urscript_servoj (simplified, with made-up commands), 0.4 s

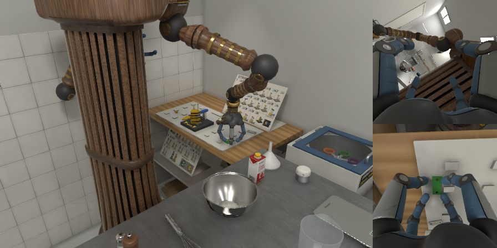R joints 91 76 -139 120 48 -59 24, 357 -438 891, 1 0 -100, 92 40 1, 53, tips 0 -36 179, 36 0 179, 0 36 179, -36 0 179. L joints -49 -36 51 141 136 -82 131, 258 92 1388, -25 -92 30, 38 19 90, 138, tips 0 79 179, 78 0 179, 0 -79 179, -78 0 179. Torso joints 571. Base. Camera -1034 -995 1714, 76 48 -44, 52 -85 -2
right: servoj([1.5887, 1.3241, -2.4220, 2.0925, 0.8336, -1.0277, 0.4222])
right: rq_move(186)
right: set_thumb([0.000, -0.036, 0.179])
right: set_index([0.036, 0.000, 0.179])
right: set_middle([0.000, 0.036, 0.179])
right: set_ring([-0.036, 0.000, 0.179])
left: servoj([-0.8527, -0.6319, 0.8935, 2.4641, 2.3702, -1.4286, 2.2783])
left: rq_move(75)
left: set_thumb([0.000, 0.079, 0.179])
left: set_index([0.078, 0.000, 0.179])
left: set_middle([0.000, -0.079, 0.179])
left: set_ring([-0.078, 0.000, 0.179])
set_torso([0.571])
set_base([0.000, 0.000, 0.0000])

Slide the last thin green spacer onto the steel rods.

right: servoj([1.5980, 1.3333, -2.4251, 2.0892, 0.8397, -1.0173, 0.4091])
right: rq_move(187)
left: set_index([0.079, 0.000, 0.179])
left: set_ring([-0.079, 0.000, 0.179])
set_base([0.000, 0.000, 0.0003])
